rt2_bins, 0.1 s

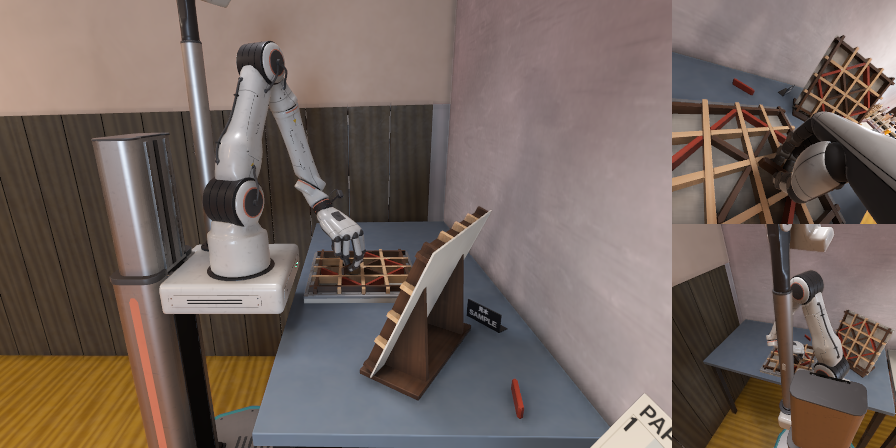R 341 250 67, 8 0 -100, 70 -71 6, 5, tips 21 53 176, 34 79 177, 8 79 178, -14 61 79, -31 60 72. Base. Camera 355 -892 554, -5 95 -29, 100 4 -3

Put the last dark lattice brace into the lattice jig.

0 128 128 127 127 129 128 255 128 128 128 128 128 128 128 128 128 128 128 128 128 128 128 128 128 128
